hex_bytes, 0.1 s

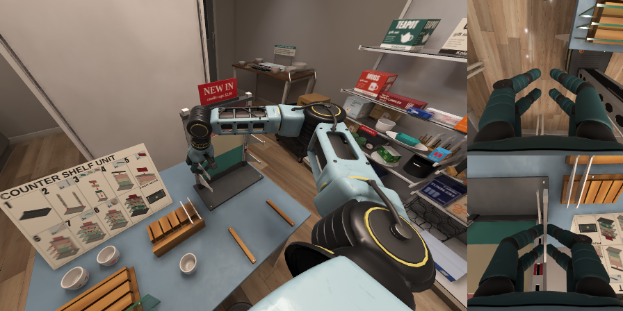R -124 413 423, -16 96 21, -80 -1 -59, 0, tips 19 -6 130, 19 7 131, -19 7 130, -19 -7 130. L -481 402 -289, 0 100 0, 76 0 65, 12, tips 19 15 131, 19 -14 131, -19 -14 131, -19 14 131. Base. Head -40 40. Camera 1385, 0 64 77, 100 0 0

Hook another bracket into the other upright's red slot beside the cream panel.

7FD7F37F5800800800FFF800800800800800800800800800800800800800800800800800800E30800800800800800800800800800800800800800800800800800
